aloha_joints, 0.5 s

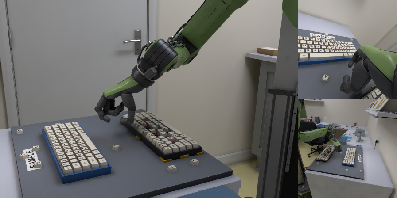R joints -15 42 119 -93 91, 374 -425 61, 11 -3 -99, 28 -96 6, 14, tips 17 26 106, 17 68 108, 7 43 74, -10 40 66. Torso joints 790. Base. Camera 1009 83 364, -81 -51 -28, -54 84 1
[-0.254, 0.737, 2.080, -1.628, 1.580, 0.15, 0.017, 0.026, 0.106, 0.017, 0.068, 0.108, 0.007, 0.043, 0.074, -0.010, 0.040, 0.066, 0.790, 0.000, 0.000, 0.000]

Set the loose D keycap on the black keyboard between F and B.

[0.006, 0.773, 1.650, -1.531, 1.690, 0.15, 0.017, 0.026, 0.106, 0.017, 0.068, 0.108, 0.007, 0.043, 0.074, -0.010, 0.040, 0.065, 0.790, 0.000, 0.000, 0.001]
